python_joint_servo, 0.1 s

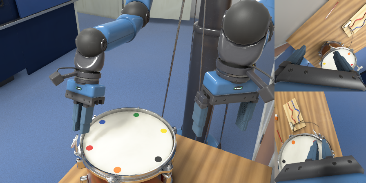R joints -8 39 63 0 -76 -165, 744 -119 242, 43 6 -90, -9 -99 -11, 16. L joints 0 44 75 0 -114 -139, 673 216 332, 8 0 -100, 66 -75 6, 94. Torso joints 830. Camera 1124 260 709, -72 -40 -56, -48 88 -1
right.servo_j([-0.148, 0.675, 1.103, -0.008, -1.325, -2.876])
right.gripper.move(0.016)
left.servo_j([0.002, 0.763, 1.301, 0.005, -1.983, -2.419])
left.gripper.move(0.094)
torso.move(0.830)

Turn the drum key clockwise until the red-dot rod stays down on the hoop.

right.servo_j([-0.147, 0.691, 1.042, -0.005, -1.280, -2.958])
right.gripper.move(0.017)
